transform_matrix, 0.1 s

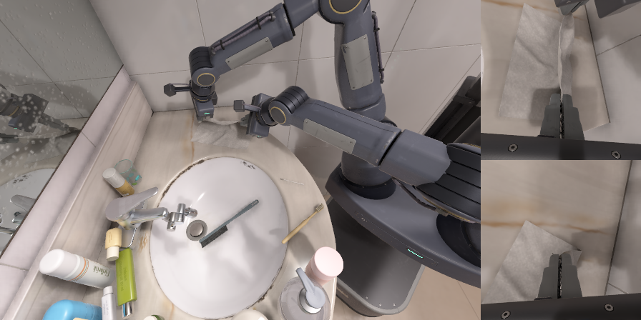R 304 -646 877, 1 -42 -91, -44 -82 37, 2. L 231 -505 881, -7 -74 -67, -74 -41 53, 2. Camera 580 -127 1339, -39 -48 -78, -70 71 -9
right matrix: 0.898 -0.440 0.005 0.304 -0.398 -0.818 -0.416 -0.646 0.187 0.371 -0.909 0.877; gripper: 0.002
left matrix: 0.669 -0.741 -0.065 0.231 -0.531 -0.414 -0.739 -0.505 0.520 0.529 -0.670 0.881; gripper: 0.002

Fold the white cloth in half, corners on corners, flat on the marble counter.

right matrix: 0.878 -0.458 0.140 0.318 -0.400 -0.863 -0.308 -0.637 0.262 0.215 -0.941 0.858; gripper: 0.000
left matrix: 0.669 -0.740 -0.066 0.248 -0.532 -0.415 -0.738 -0.495 0.519 0.529 -0.671 0.861; gripper: 0.000
